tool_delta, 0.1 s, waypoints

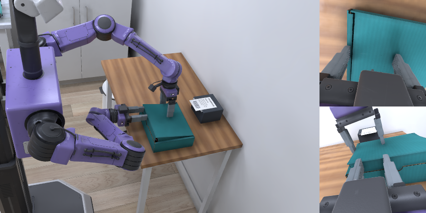R 61 1069 1111, 95 6 31, 31 0 -95, 42. L 170 1072 1164, 4 99 -13, 30 -13 -94, 90. Base. Camera 1151, 9 67 73, 99 -13 0

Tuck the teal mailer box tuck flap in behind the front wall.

R513505494500485499520 L499502486500500500501 B500500500
